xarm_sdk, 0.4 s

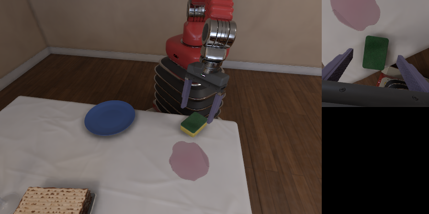R 492 -423 82, 4 -17 -98, -98 -19 0, 105. Camera 822 -805 550, -61 42 -67, 57 82 -1
arm.set_servo_cartesian([491.6, -422.5, 81.5, -179.8, -10.2, -79.0])
arm.set_gripper_position(695)

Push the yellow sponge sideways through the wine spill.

arm.set_servo_cartesian([490.6, -424.1, 61.5, -179.8, -10.2, -79.0])
arm.set_gripper_position(576)
